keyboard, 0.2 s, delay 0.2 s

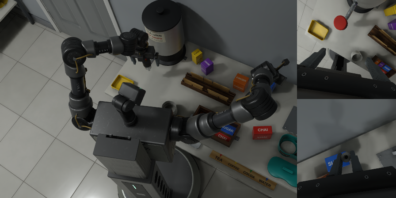R 368 1642 919, 38 85 38, 71 -1 -70, 22. L -274 1504 985, 0 100 0, 98 0 -20, 110. Base. Camera 2540, -15 88 45, 99 17 0

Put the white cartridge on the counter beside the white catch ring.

R> a32 r9 w7 q8 x22
